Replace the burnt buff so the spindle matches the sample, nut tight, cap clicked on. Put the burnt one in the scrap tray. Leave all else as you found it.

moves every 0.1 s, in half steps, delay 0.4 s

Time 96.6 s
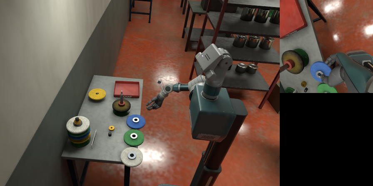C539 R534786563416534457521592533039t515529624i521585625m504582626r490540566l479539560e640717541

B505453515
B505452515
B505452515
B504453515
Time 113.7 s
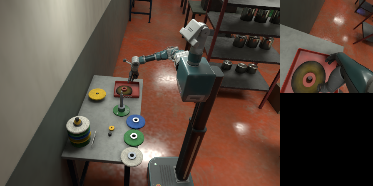C539 R495789646474590464527542587075t515502624i524592625m506592626r490540566l479539560e579705634

R476494469526494484500
R482504475520496487500
R486514481515496491500
R492520488
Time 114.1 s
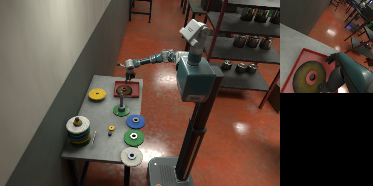C539 R490787641489598484526518595075t515502624i524592625m506592626r490540566l479539560e569712630

R499524493
R503518497
hold
R503500499
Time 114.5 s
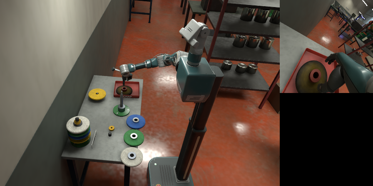C539 R485788636499600499523501597075t515502624i524592625m506592626r490540566l479539560e560719624

hold
hold
R499512497t500504500i500498500m500498500
R497524497t500510500i500492500m500492500
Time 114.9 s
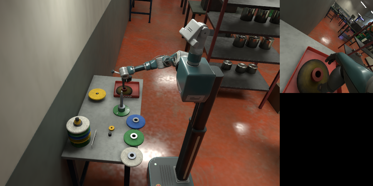C539 R485791635499600500522500598075t515502624i524592625m506592626r490540566l479539560e559721623

R496532494t500514500i500488500m500488500
R498532495t500513500i500488500m500488500
R499530497t500512500i500488500m500488500
R501526498t500510500i500489500m500489499
R501524498t500501500i500499500m500498499
